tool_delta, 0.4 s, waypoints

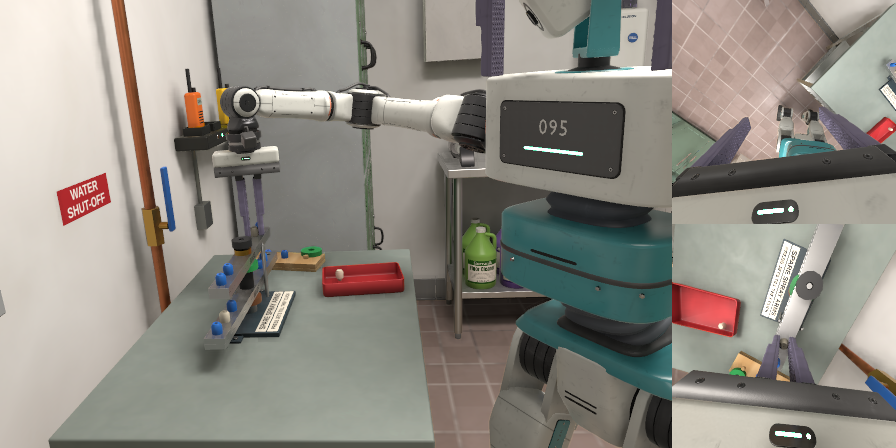R -189 311 1101, 1 100 0, -99 1 -13, 16. L 194 4 477, 0 100 1, -73 0 69, 128. Base. Camera 459, -2 27 96, 100 6 0

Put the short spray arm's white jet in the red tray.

R500500459499500500484 L498499499500500500500 B500500500
